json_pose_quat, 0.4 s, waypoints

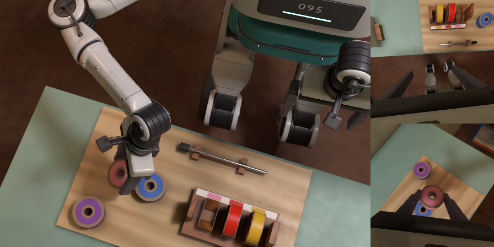R 502 -325 82, 24 -27 -93, -91 -41 -12, 75. L 323 72 244, 0 0 -100, 0 -100 0, 128. Camera 745 -121 1272, -32 -7 -95, -23 97 0
{"right": {"position": [0.502, -0.325, 0.082], "rotation": [0.045, 0.820, -0.542, 0.176], "gripper": 0.075}, "left": {"position": [0.323, 0.072, 0.244], "rotation": [0.000, 1.000, 0.001, 0.000], "gripper": 0.128}}

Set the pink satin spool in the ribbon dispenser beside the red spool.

{"right": {"position": [0.521, -0.229, 0.143], "rotation": [-0.079, 0.782, -0.618, 0.018], "gripper": 0.070}}
